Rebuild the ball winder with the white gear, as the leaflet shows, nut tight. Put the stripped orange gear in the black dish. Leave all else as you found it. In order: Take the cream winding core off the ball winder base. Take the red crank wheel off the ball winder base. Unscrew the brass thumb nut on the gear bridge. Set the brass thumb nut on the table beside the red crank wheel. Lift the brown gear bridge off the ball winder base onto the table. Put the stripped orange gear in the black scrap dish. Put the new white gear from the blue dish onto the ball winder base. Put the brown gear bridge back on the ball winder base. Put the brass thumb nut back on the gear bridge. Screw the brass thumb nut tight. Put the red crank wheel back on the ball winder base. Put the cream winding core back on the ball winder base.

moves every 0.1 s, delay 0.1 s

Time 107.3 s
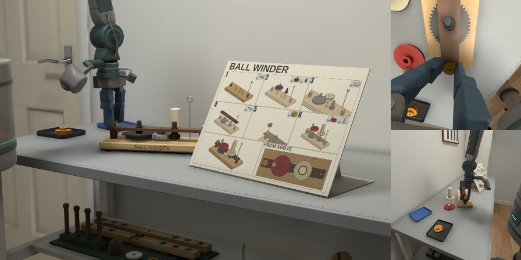C510 R435573689500600499435500424027e413417672

R495499505501556501500
R496499506501556500500
R498499506501556500500
R499499506502555500500
R500499506502555500500
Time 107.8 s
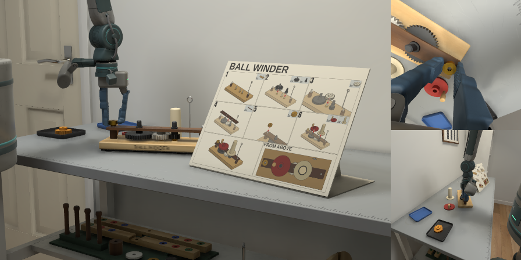C510 R434573692500600499402500519027e412417674

R501499505501556500500
R502499504501556500500
R503499504501556500500
R504499502501556500500
R504499501501556500500
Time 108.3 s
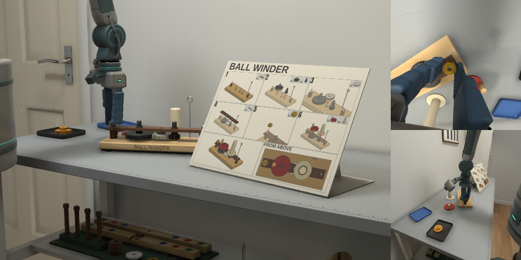C510 R437573694499600500468500595027e413418674

R504499500500556500500
R504499499500556500500
R504499497500556499500
R503499496500555499500
R502499495500555500500
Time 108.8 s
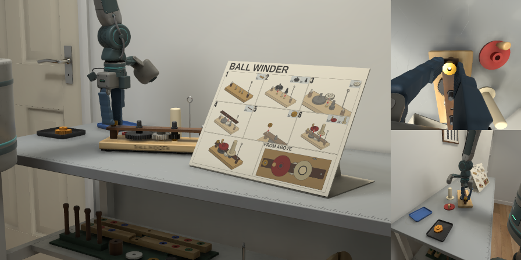C510 R440573694499600500566500575027e415419672

R501499495500554500500
R500499495499546500500
R499499496499534500500
R499499498499519500500
hold
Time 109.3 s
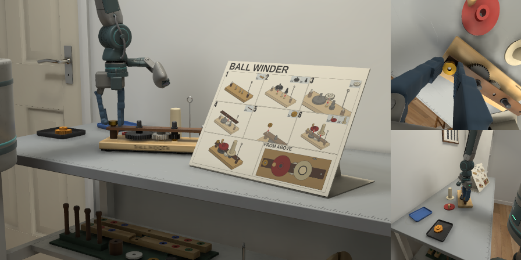C510 R441573691500600500600500503027e415419671

hold
hold
R499499501500499500513
hold
R499499500
R499499500500500500500
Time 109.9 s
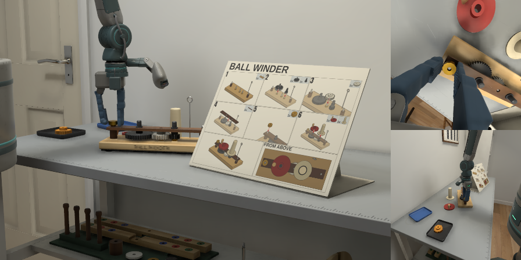C510 R441573691500600500600500501040e415419671

hold
hold
R499498501500493500500
R500498502500481500500
R500499504500466500500
R498499506500454500500
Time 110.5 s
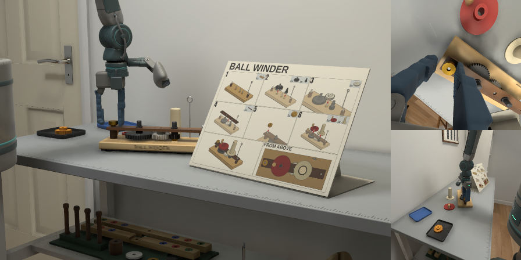C510 R442573692500600500598500521040e415419672

R495499507500447500500
R493498506501444500500
R492498504501444500500
R492498503501445499500
R491499501500444500500
